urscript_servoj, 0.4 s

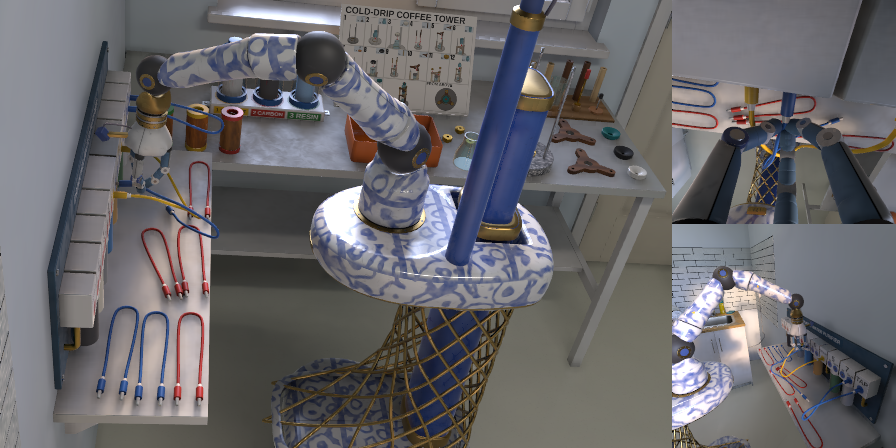R joints -32 42 -48 89 36 60 87, 584 3 191, 7 0 -100, -37 -93 -3, 2, tips 0 -11 148, 9 5 147, -1 6 144. Torso joints 562. Base. Camera 508 1519 1253, -17 -79 -59, -98 11 14
servoj([-0.5631, 0.7346, -0.8445, 1.5603, 0.6273, 1.0537, 1.5185])
rq_move(251)
set_thumb([0.000, -0.011, 0.148])
set_index([0.009, 0.005, 0.147])
set_middle([-0.001, 0.006, 0.144])
set_torso([0.562])
set_base([0.000, 0.000, 0.0000])

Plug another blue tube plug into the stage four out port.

servoj([-0.5451, 0.7580, -0.8357, 1.5204, 0.6342, 1.0670, 1.5244])
rq_move(247)
set_thumb([0.000, 0.006, 0.138])
set_index([-0.011, -0.006, 0.134])
set_middle([0.011, -0.006, 0.135])
set_base([0.000, 0.000, 0.0001])
